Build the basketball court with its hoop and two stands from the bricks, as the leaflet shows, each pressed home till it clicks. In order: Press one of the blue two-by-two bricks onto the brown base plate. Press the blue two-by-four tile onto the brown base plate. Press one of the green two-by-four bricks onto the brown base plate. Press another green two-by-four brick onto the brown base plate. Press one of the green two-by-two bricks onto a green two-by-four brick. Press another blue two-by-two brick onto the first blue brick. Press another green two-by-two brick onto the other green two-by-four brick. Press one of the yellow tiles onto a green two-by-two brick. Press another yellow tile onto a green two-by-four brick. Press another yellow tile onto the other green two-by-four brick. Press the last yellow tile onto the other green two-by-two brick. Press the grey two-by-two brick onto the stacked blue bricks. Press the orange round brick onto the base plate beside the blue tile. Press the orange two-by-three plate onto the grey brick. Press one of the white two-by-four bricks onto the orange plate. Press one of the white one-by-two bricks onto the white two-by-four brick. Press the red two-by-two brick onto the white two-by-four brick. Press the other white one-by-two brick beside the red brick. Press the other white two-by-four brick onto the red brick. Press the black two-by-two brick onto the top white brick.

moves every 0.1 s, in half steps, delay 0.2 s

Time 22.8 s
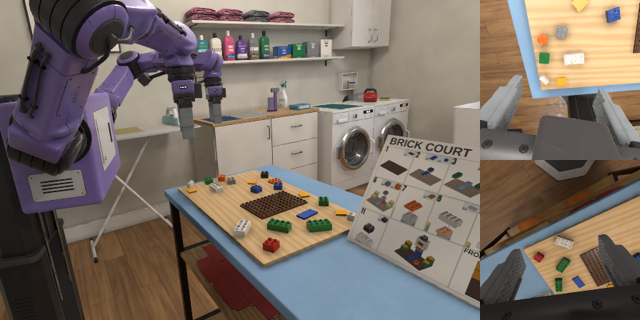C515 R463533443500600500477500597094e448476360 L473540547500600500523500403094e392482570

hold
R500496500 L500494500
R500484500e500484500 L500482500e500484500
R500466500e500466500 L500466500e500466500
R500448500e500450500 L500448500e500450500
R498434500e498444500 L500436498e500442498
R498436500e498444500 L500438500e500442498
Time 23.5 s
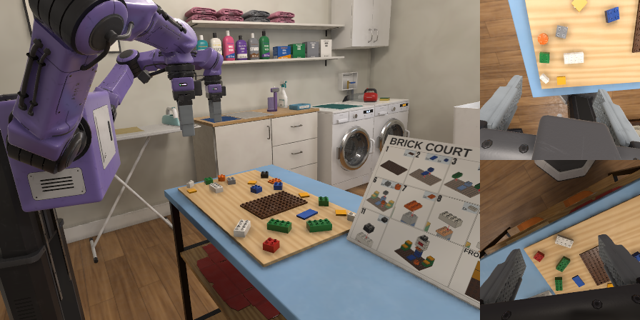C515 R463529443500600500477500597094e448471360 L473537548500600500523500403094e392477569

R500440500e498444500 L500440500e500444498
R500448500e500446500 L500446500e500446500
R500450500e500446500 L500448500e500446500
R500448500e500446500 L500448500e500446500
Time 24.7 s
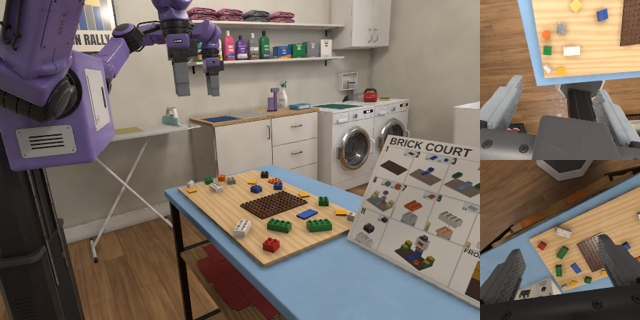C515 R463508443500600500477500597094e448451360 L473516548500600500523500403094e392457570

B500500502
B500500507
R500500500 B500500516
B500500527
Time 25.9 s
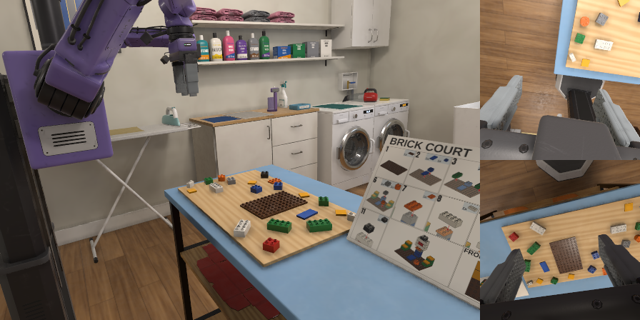C515 R461508469500600500449500586094e471451386 L440515572500600500550500414094e356457570

L498498500 B500500582
B500500584
B500500584
B500500583
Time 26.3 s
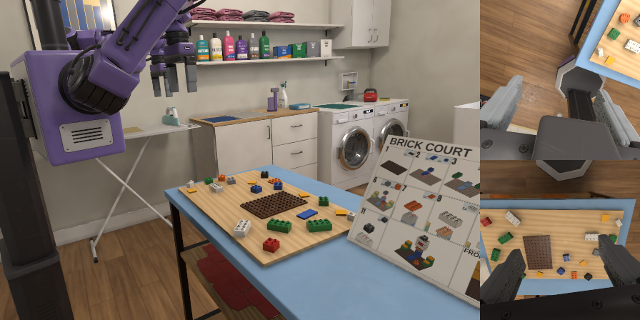C515 R453508489500600500430500572094e483451411 L408515584500600500569500428094e327457562

B500500582
B500500579
B500500575
B500500570
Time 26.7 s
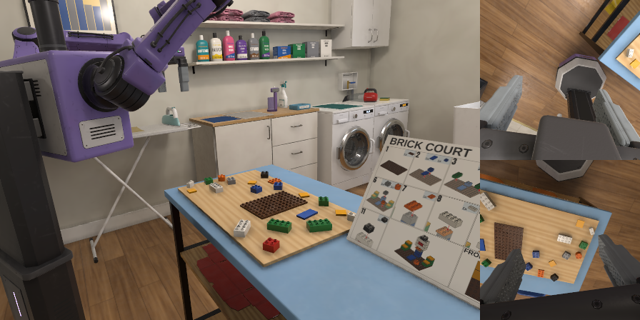C515 R441508507500600500415500553094e489451438 L375515589500600500585500447094e301457548

B500500565
L502500500 B500500558
B500500550
B500500542
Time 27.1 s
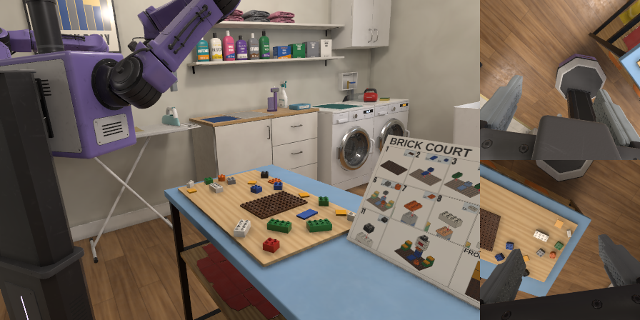C515 R428508519500600500407500536094e489451460 L347515586500600500593500464094e284457532

B500500534
B500500525
R504498500 L504500500 B500500516
hold
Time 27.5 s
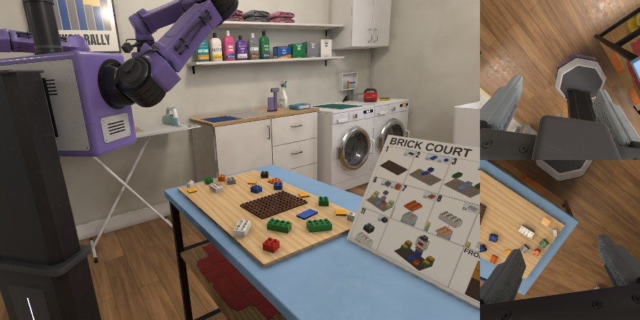C515 R421508525500600500403500526094e487450472 L333515583500600500597500474094e275457522

R504500500
hold
hold
hold
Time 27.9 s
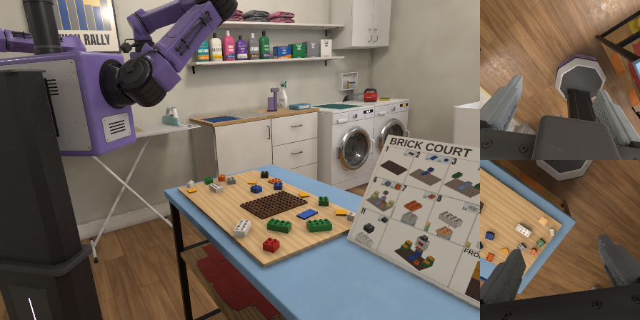C515 R420508525500600500403500525094e487451474 L332516582500600500597500475094e275457521

hold
R518518500500508500500
R540538499500520500460
R572568499500538500460
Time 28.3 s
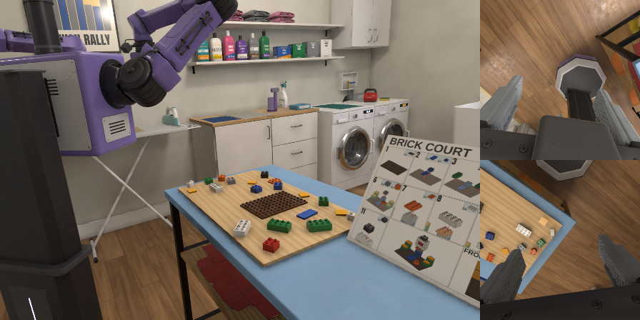C515 R421508525500600500403500525094e487451473 L332516582500600500597500475094e275457521

R597588498500554500460
R612604497500568500489
R616610496500578500500
R618614496500586500500
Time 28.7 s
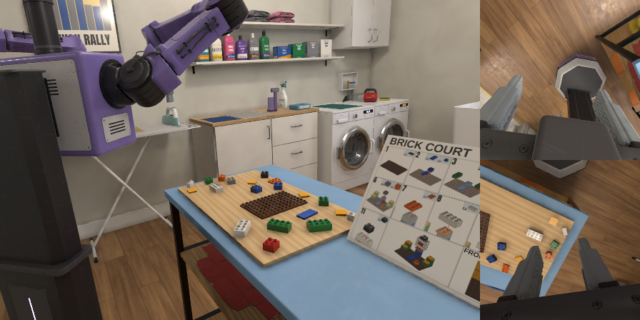C515 R435522525500600500414500551045e496459467 L332516582500600500597500475094e275457521

R618614496500592498500
R619614498500596498500
R619614498500598498500
R621614498500600498500
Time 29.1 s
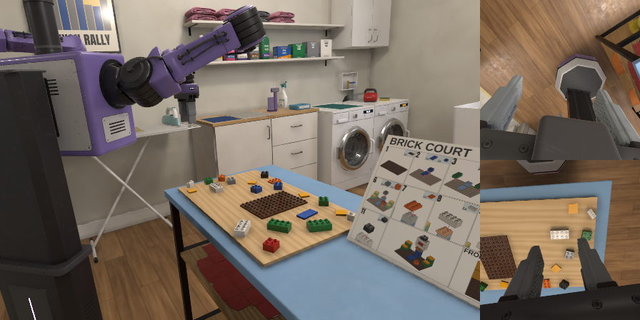C515 R455541525499600500451500587045e505474458 L332515582500600500597500475094e275457521

R620614496500600498500
R621614498500600498500
R621614498500596498500
R621614498500592498500
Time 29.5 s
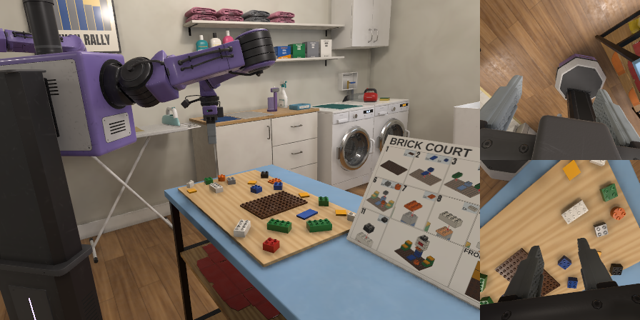C515 R475560524499600500507500600045e509488449 L332515582500600500597500475094e275457521

R621614498500586496500
R617616498500578496500
R610612497500568498500
R589596499502550498500
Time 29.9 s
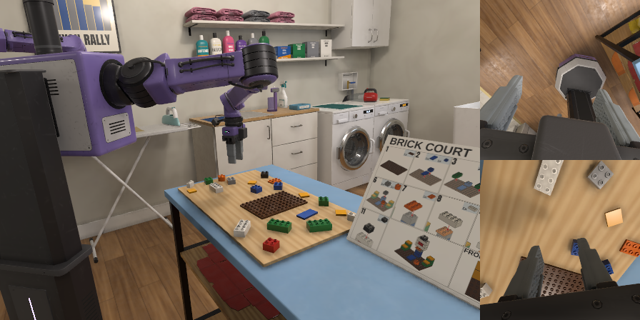C515 R495580524499600499556501583045e510494447 L332515582500600500597500475094e275457521

R563574501502532498500
R532544502
hold
R504504502
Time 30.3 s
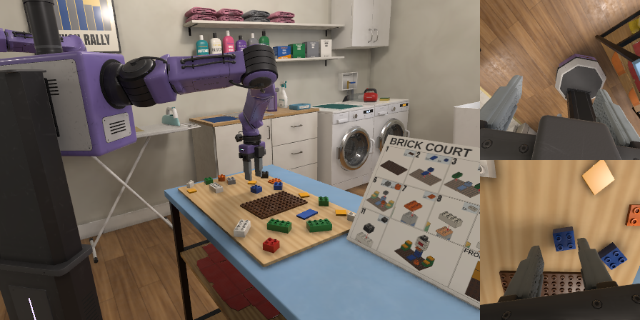C515 R507594523499600499573501568045e510494453 L332515582500600500597500475094e275457521

hold
hold
hold
R500512500
R500526500
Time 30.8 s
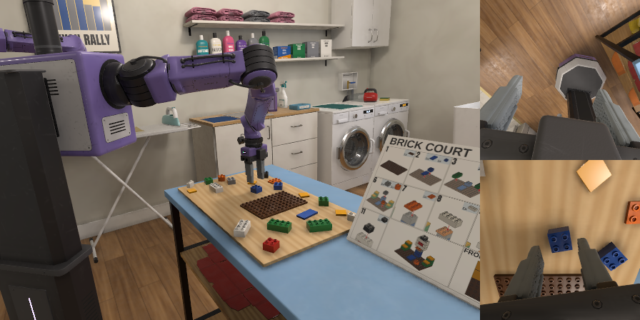C515 R508595523500600500574500568045e510494453 L332515582500600500597500475094e275457521

R500536500
R502538502
R500534500
R500530500
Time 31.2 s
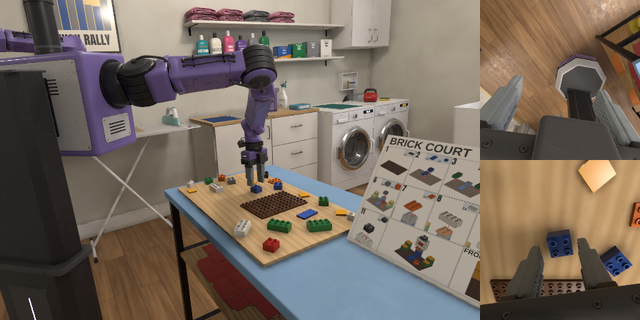C515 R508600524500600500574500568045e510495456 L332516582500600500597500475094e275457521

R500522498
R500514500
hold
R500500500500500500460
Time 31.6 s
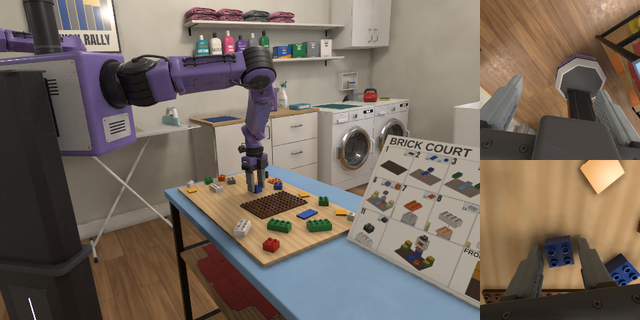C515 R508604523500600500574500568045e510495459 L332515582500600500597500475094e275457521

R500498500500500500460
R500498500500500500460
R500500500500500500490
R502496498500500500490
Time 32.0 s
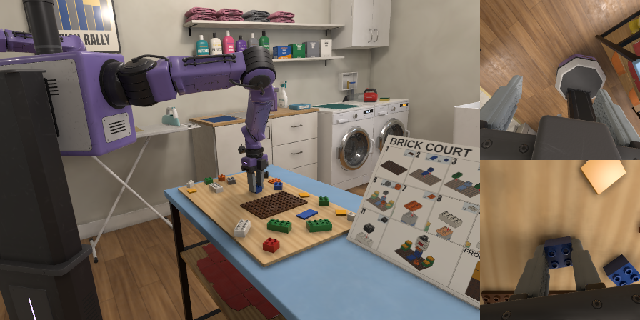C515 R508604523500600500574500568031e510495459 L332516582500600500597500475094e275457521

R505478491500500500490
R512456478
R527448442500504500500
R541454406500510500500
R551476375500516500500e461622309
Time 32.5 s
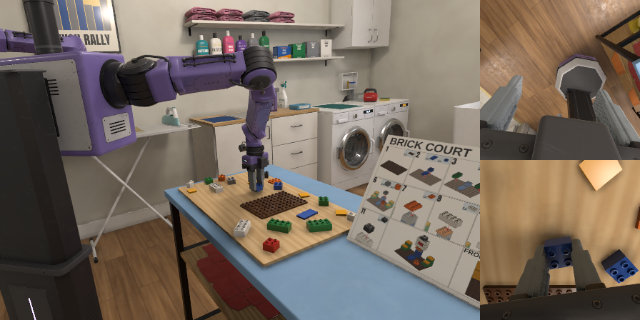C515 R509600522500600500574500568031e510496450 L332516583500600500597500475094e275457521

R558496360500520500500e436620324
R565508351498522500500
R567514355496522498500
R554522381496516498500
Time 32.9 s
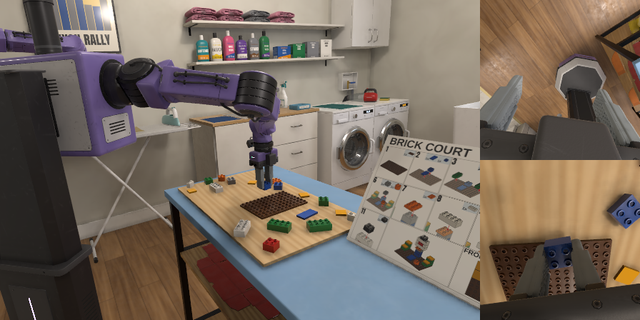C515 R518596502499600502579499561031e502515420 L332515582500600500597500475094e275457521

R540528413498510498500
R522524449
hold
hold
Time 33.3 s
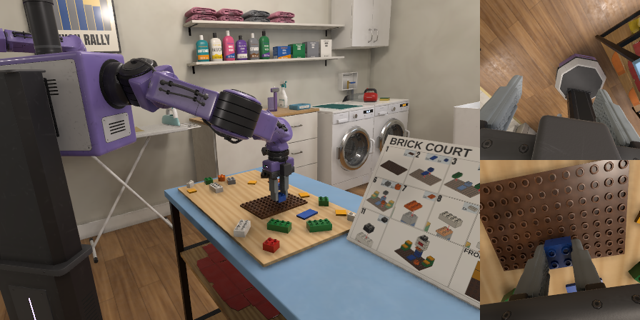C515 R526599483500600501584500554031e494519409 L332515582500600500597500475094e275457521

hold
hold
hold
R500506500500502500500
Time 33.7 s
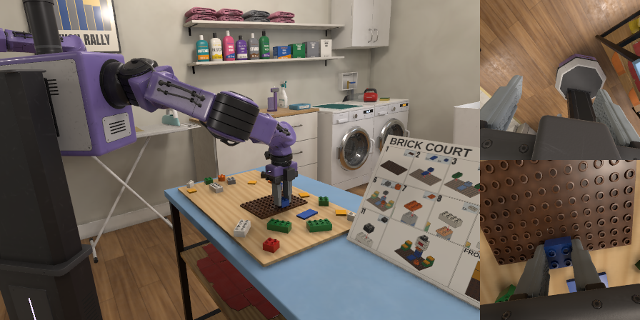C515 R527600481500600500585500553031e494519408 L332516582500600500597500475094e275457521

R500512502
R502510500
R502506498
R504502498
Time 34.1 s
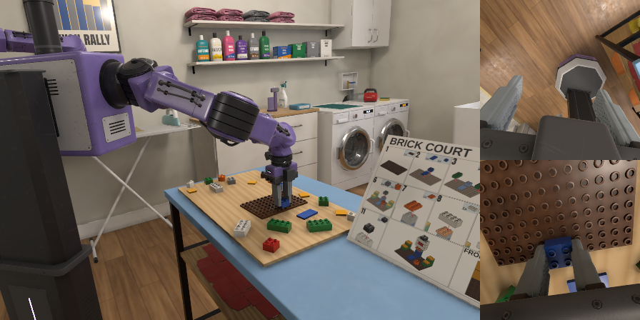C515 R527602481500600500585500553031e494519409 L332515582500600500597500475094e275457521

R502500502
R500500502
R496500502
R498506500
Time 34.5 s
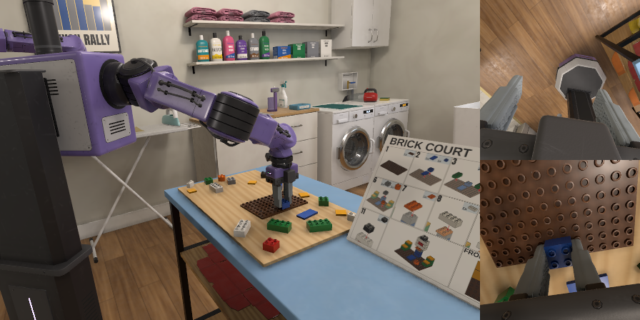C515 R527602481500600500585500553031e494519409 L332515582500600500597500475094e275457521

R500514498
R500520498
R500522498
R500512498
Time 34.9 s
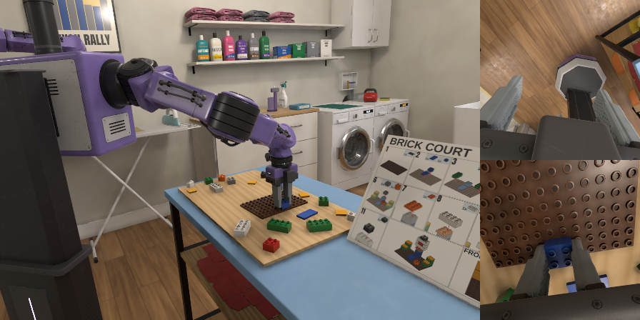C515 R527602481500600501585499553031e494519409 L332515582500600500597500475094e275457521

R500502498
R500500498
hold
hold
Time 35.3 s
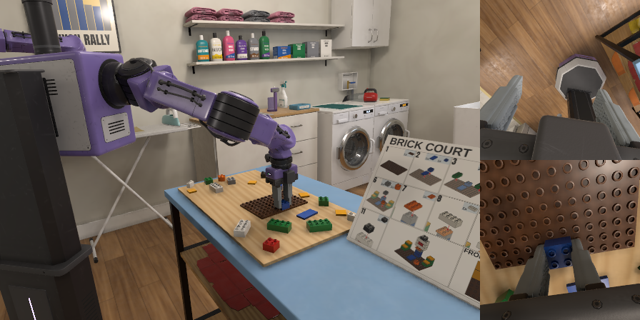C515 R527603481500600500585499553031e494519409 L332516582500600500597500475094e275457521

hold
hold
hold
R500500500500500500511
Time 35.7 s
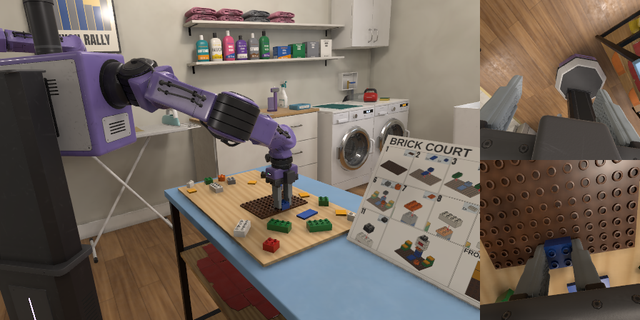C515 R527603481500600500585500553031e494519409 L332515582500600500597500475094e275457521

hold
R500500500
hold
R502488500
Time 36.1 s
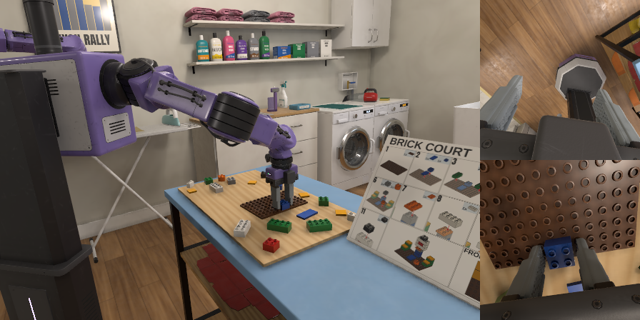C515 R527603481500600500585500553042e494519409 L332515582500600500597500475094e275457521

R504468498
R517446488500498500500
R537430469498494500500
R563440452498488500500
R583474438500486500500
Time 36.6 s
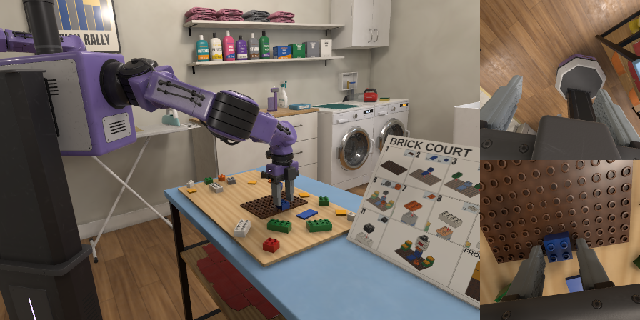C515 R529597480500600501585500553042e493517407 L332516582500600500597500475094e275457521

R581512440500486500536
R561536454
R533538476
R513524490
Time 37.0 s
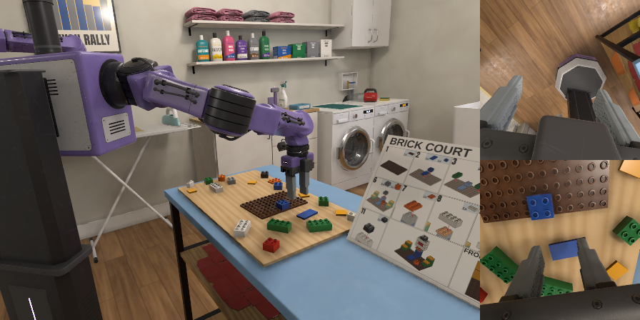C515 R541593470500600500580500559073e493515406 L332515582500600500597500475094e275457521

hold
hold
hold
hold
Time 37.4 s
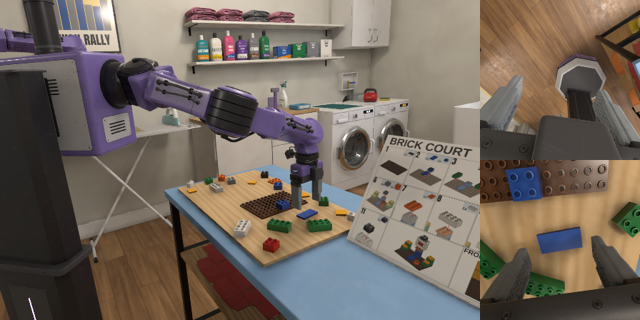C515 R544597468500600500580500560078e493516407 L332516582500600500597500475094e275457521

hold
hold
hold
R500510500
R502522500
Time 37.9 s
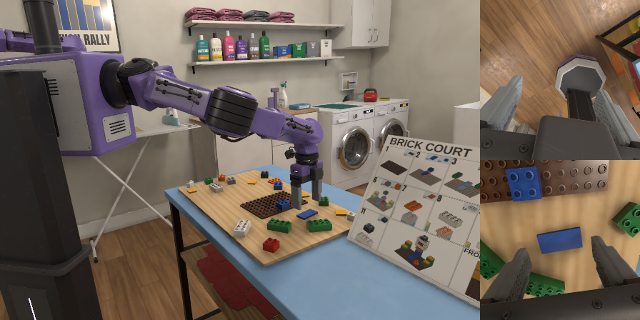C515 R544597468500600500580500560078e493516407 L332515582500600500597500475094e275457521

R502532500
R502534498e501516508
R500530500500498500500
R500526500
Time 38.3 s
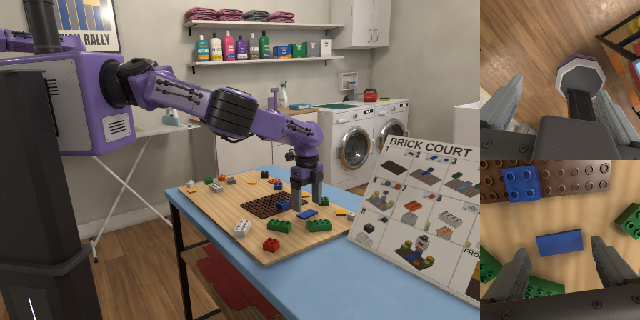C515 R544601468500600500580500560078e494517408 L332515582500600500597500475094e275457521

R498518500
R500512500
hold
R500500500500500500460
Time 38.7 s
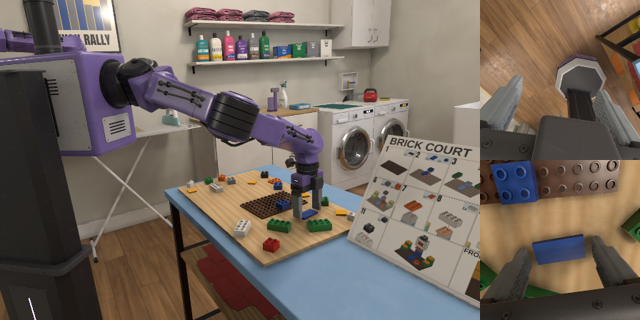C515 R544605468500600500579500561078e494519409 L332515582500600500597500475094e275457521

R500498500500500500460
R500498500500500500460
R500500500500500500490
R498496500500502500490
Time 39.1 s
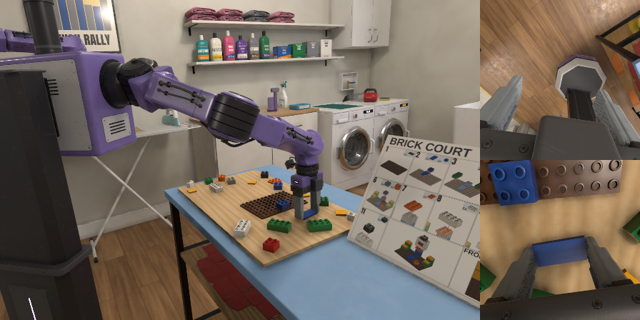C515 R544605468500600500579500561063e494519409 L332515582500600500597500475094e275457521

R495480505500504500490
R487460512500510500500
R471438530500534500500
R457426543500560500500
